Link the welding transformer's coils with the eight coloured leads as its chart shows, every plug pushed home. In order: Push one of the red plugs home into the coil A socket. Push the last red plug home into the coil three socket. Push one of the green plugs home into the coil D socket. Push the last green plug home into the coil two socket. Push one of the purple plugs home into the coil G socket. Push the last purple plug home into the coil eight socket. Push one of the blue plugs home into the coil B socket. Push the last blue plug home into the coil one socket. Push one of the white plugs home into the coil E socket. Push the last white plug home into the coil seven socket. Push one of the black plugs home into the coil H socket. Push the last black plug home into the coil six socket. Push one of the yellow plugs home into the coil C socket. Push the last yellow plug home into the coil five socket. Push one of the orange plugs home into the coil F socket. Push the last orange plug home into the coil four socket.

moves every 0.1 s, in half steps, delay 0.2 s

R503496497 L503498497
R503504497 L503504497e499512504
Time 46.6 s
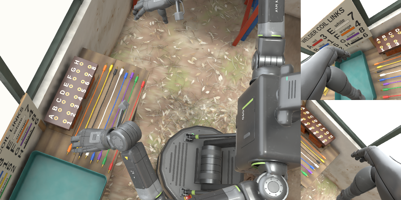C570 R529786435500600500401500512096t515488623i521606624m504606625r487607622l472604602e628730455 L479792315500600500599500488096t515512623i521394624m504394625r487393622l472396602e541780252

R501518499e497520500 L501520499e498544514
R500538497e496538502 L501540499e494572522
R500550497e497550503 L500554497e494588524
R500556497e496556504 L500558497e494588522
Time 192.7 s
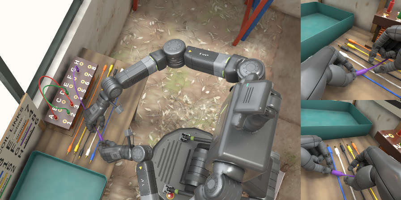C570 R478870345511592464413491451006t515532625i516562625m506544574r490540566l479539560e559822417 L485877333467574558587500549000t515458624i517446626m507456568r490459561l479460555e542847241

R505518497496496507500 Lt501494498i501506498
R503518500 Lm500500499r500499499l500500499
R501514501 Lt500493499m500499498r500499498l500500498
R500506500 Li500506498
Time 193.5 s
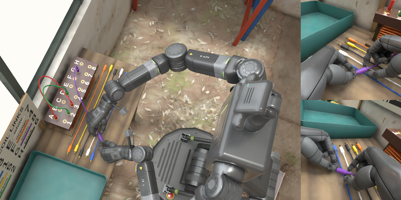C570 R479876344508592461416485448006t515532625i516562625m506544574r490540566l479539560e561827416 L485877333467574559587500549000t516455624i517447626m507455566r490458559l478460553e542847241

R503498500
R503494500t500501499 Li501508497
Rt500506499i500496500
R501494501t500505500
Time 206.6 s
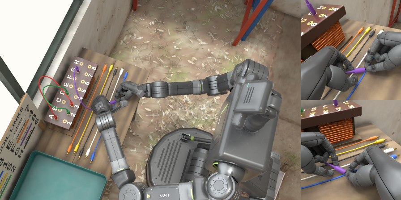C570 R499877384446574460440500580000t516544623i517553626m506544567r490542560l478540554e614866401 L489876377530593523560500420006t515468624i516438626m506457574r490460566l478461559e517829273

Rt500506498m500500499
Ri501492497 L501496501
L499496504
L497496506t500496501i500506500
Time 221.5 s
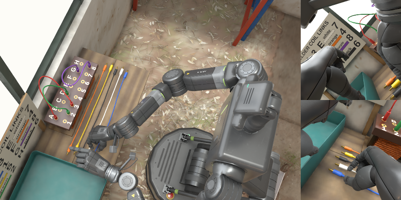C570 R476870324487593465406500534005t515533625i515561626m507543574r490541566l479539559e560837390 L464847314428567520553571453071t515512623i515396624m507456575r490460566l479461560e545832221

R500518497e494492500 L505570521
R503516500e496494504 L505572510
Re497496503 L504560501
L503544500
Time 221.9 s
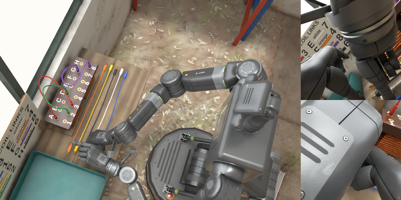C570 R475875322487593465407500536005t515533625i515561626m507543574r490541566l479539559e558836390 L465860319429567521552571452071t515512623i515396624m507456575r490460566l479461560e547841227

L501528501
L501520501e504506504
R501498501 Lt501500500
L503504500
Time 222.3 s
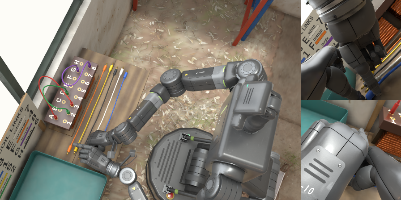C570 R476876322487593465407500536005t515533625i515561626m507543574r490541566l479539559e558835390 L465867319429567521552571452071t513512623i515396624m507456575r490460566l479461560e550844229

Lt503502500
R501498501t500503500i501496500
Rt500505500i501494500
Rt500505500i501494500 Lt504504499
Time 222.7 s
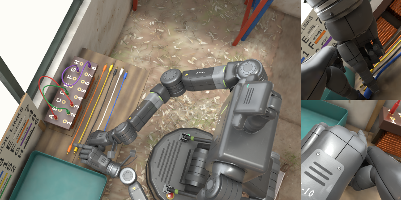C570 R476876322487593465407500536004t515533625i516560626m507543574r490541566l479539559e558835390 L465867319429567521552571452069t513510624i515396624m507456575r490460566l479461560e550844228

Rt500505500i500500499
Rt500504498i500494498 Lt504505499
Rt500508497i501490497m500500497r500500498l500500498 Lt504505499
Rt501507497i502489497r500500497 Lt505505498
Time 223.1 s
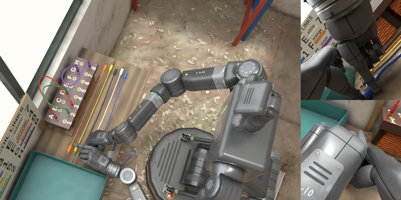C570 R476876322487593465407500536000t515537625i516558626m507543574r490541566l479539559e558835390 L465867319429567521552570452070t514510623i515396624m507456575r490460566l479461560e550844228

Rt501508498i502490497m500500497l501500497
Rt501509497m500500497r500500497
Rm500500497r500500497l501501498 Lt505505499
Ri501490497m500500497l500500498
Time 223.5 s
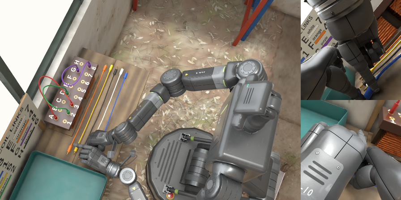C570 R476876322487593465407500536000t515537624i516556626m507543570r490541562l479539556e558835390 L465867319429567521552570452070t514511623i515396624m507456575r490460566l479461560e550843228

Rm500500497r500500497l500500498
R503484503501498501500m500500497l500500498e492486509 L501490501t505506498
R506460511507494504500t501510497i502489496m500500497r500501497l500501498e479462529 L504464501
R508436518513488506500t500511497i502488496m500500497l500501498e470438546 L504440501
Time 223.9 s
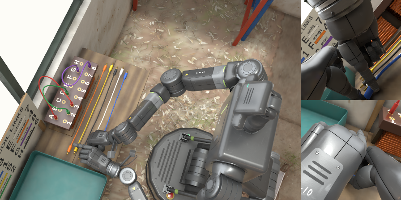C570 R476875322487593466407500536000t516537624i516555626m507543566r490541559l479540554e558835390 L465866319429567521552570452072t515512623i515396624m507456575r490460566l479461560e549843228

R510426522516484506500t501510497i502490496m500501498r500501498e471434547 L507424501t501501500
R510424519519480509500t501511497i502489496m500501498r500501498l500501499e478442537 L507422493t497492502i500505501
R506430514523476510500l500501499 L504422477t496485503i500511501
R502434510528472511500t500507498i501493498r500501499 L500426452t497486502i500512501
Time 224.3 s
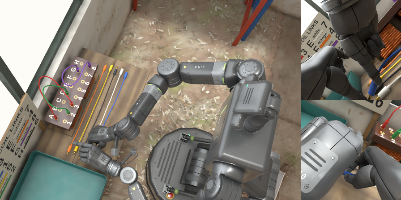C570 R477861326484596475403490524000t516537624i516555626m507545563r490542556l478541552e553823399 L466852318429567521552571452069t517512623i515400626m507456575r490460566l479461560e546837225

R500442503528470511500t500505498i501494498m500500501r500500501l500500501 L497438425t498486501i500508499
R500446503529472513500m500500503r500500502 L495450415t499488500i500508499
R500446503529472513500r500500503l501499502 L496462427t499488500i500510500
R500446506529472513500 L499474453t500488500i500512500
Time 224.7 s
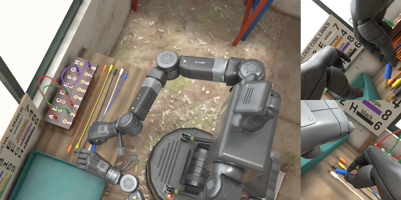C570 R477851327480597489402481505000t515537624i516555626m507545564r490542557l478541552e550815402 L465842305429567521552571452047t515496625i515412625m507456575r490460566l479461560e547824213

R500446506528470511500e488448511 L500486479t500489500i500512500
R500448506528470511500e489446509 Lt500490500i500512500
R500448503529472513500 Lt500491500i500512500
R500450503529472513500 Lt500491500i500508500
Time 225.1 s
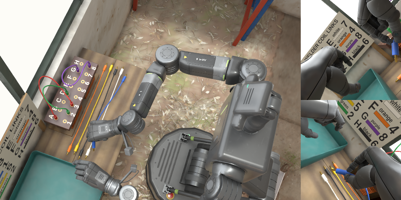C570 R476841329473596503405474481000t515537624i516555626m507545566r490542559l479540553e547805404 L464839299429567521552571452026t515482625i515427625m507456574r490460566l479461560e550818209

R499452507529472513500 Lt500490500i500506500
R495456512528470511500 L502498504498500496500t501498499i501505499m500500499
R494460516528470511500 L499498510496502486500t501494498i501510498m500500497r500500498l500500498
R490466520528472511500 L497498516493504475500t501500500i500501500m499500500r499500500l499500500
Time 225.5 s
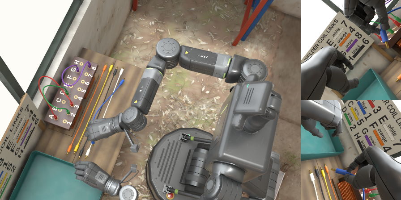C570 R475832330463592516413473458000t515537624i516555626m507545566r490542559l479540553e547797406 L464839299429568521553570452011t515472624i515436625m507457574r490460566l479461560e549817209

R490470523528472514500 L495500520491506465500t500496500i500502500m499500500r499500500l500500499
R486474528528470514500 L496502523489506461500t500493499i500504499m500500498r500499498l500499498
R483480531529470513500e508464524 L496502523489506461500t500501500i500498500m500500501r501500501l501500501
R481484534528472511500 L497504524489508461500t500501501
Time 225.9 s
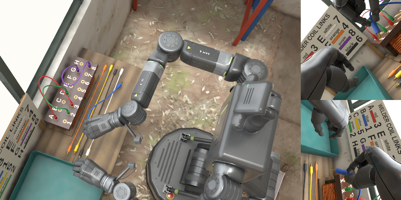C570 R472826335452584525426476437000t515537624i516555626m507545566r490542559l479540553e548790410 L464840303445582519564555447005t515468624i516441625m506457573r490460565l478461558e542812211

R478490539528472511500 L496506526491512459500i499495501r500500502l500500501
R475492542528472514500 L496510526491516459500
R474494547528472514500 L496512529492520464500
R477496544526472513500 L496516529494526468500
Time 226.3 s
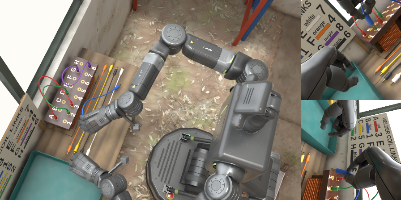C570 R466823343438573530444486418000t515537624i516555626m507545566r490542559l479540553e550785415 L463843308474595515572530437008t515469625i515438625m506456574r490460566l478461559e534809217

R477496544528472511500 L497520527496530472500l501500501
R479496538523476510500 L497522527499534477500
R485496529517482508500 L497524524500538482500
R491496519512488505500 L497526524503540484500
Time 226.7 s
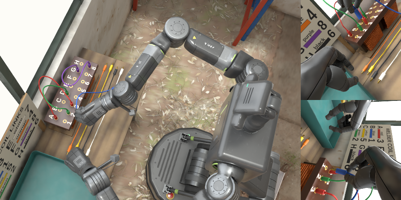C570 R461823350429563530459496409000t515537624i516555626m507545566r490542559l479540553e552781419 L463847312493598516564517425008t515469625i515438625m506456574r490460566l479461560e527809223

L498528523505540486500
L498528523505540488500
L498526520504538490500
L497522519505534491500
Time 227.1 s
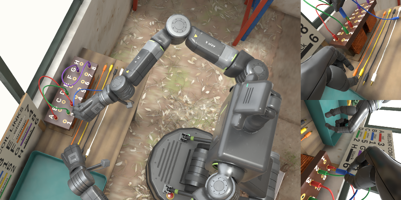C570 R459822353426560529464500407000t515537624i516555626m507545566r490542559l479540553e553779420 L462853317508598518543513411008t515469625i515438625m506456574r490460566l479461560e522812232

L499516516504526493500
L502510510501516496500
L503502505
L501498501500502500500
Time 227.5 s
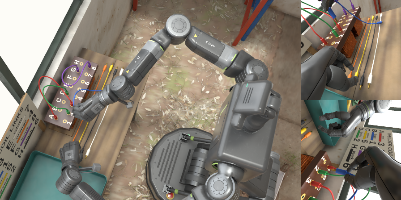C570 R459822353426560529464500407000t515537624i516555626m507545566r490542559l479540553e553779420 L462857320517597518526514404008t515469625i515438625m506456574r490460566l479461560e519816240

hold
R501498501
R502502504
R505520515
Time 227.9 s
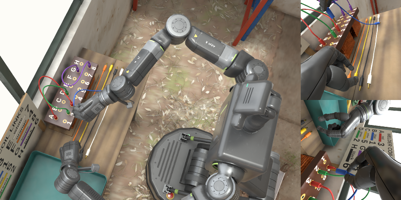C570 R459822353426560529464500407000t515537624i516555626m507545566r490542559l479540553e553779420 L462857320517597519525514404008t515469625i515438625m506456574r490460566l479461560e519816241

R504538528
R488540535
R471530533e495506493
R458514526e491496484
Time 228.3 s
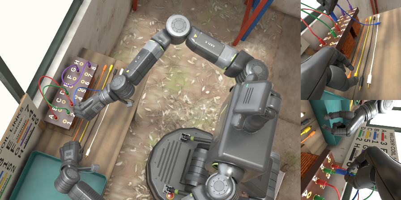C570 R458828357426560529464500407000t515537624i516555626m507545566r490542559l479540553e554783422 L462857320517597518525514404008t515469625i515438625m506456574r490460566l479461560e518816241

R452502521e486488474
R450498520
R452496521
R461506516
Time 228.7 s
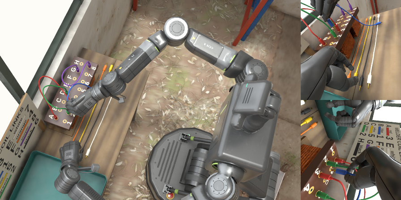C570 R449830361426560529464500407000t515537624i516555626m507545566r490542559l479540553e551781418 L462857320517597518525514404008t515469625i515438625m506456574r490460566l479461560e518816240

R471512512
R482516500
R489514488
R495510479
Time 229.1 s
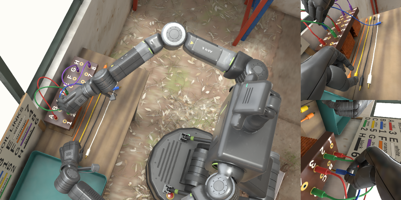C570 R442833363426560529464500407000t515537624i516555626m507545566r490542559l479540553e549781413 L462857320517597518525514404008t515469625i515438625m506456574r490460566l479461560e518816240

R496504478
R499500486
hold
R503498500
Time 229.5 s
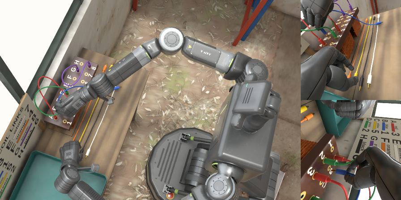C570 R440834360426560529464500407000t515537624i516555626m507545566r490542559l479540553e547783409 L462857320517597518525514404008t515469625i515438625m506456574r490460566l479461560e518816240

hold
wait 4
R506498500
hold
hold
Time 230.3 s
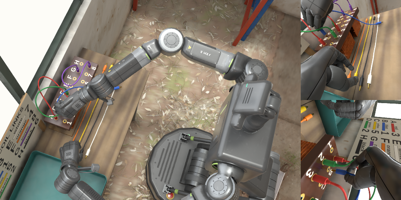C570 R440834359426560529464500407000t515537624i516555626m507545566r490542559l479540553e547783409 L462857320517597518525514404008t515469625i515438625m506456574r490460566l479461560e518816240

hold
R504500504495500503500
R506502508490500505500
R508506509492500503500
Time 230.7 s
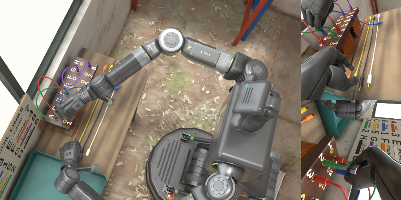C570 R441835359425560528464499407000t515537624i516555626m507545566r490542559l479540553e547784410 L462857320517597518525514404008t515469625i515438625m506456574r490460566l479461560e518816240

R506508505496500502500
R504510501t500507499i501493498m500499501
R503510500t500506499l500500501
R504506501
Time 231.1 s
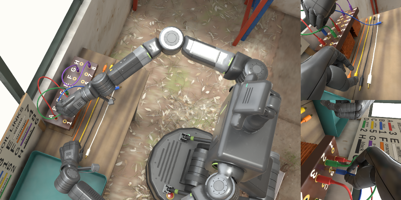C570 R441836360424560526464494407000t515537624i516555626m507544566r490542559l479540553e548787412 L462857320517597518525514404008t515469625i515438625m506456574r490460566l479461560e518816240

hold
Rt501507498i501492497
Rt501508498i502490497m500501499r500500499l500500499
Rt501510497i502489496m500501498r499500498l500501498
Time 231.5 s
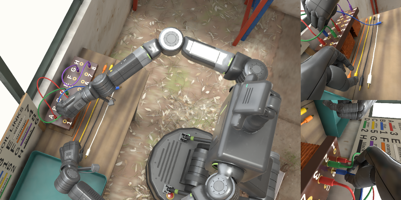C570 R441837360424560526464494407000t515537625i516555626m507544567r490542559l478540554e548788412 L462857320517597518525514404008t515469625i515438625m506456574r490460566l479461560e518816240

Rt501511497i502488496
Rt501513495i502485494m500500498
R500502503503500497500t502520492i504479491
R499504504505500497500t502522491i504477490r500501499l500500499
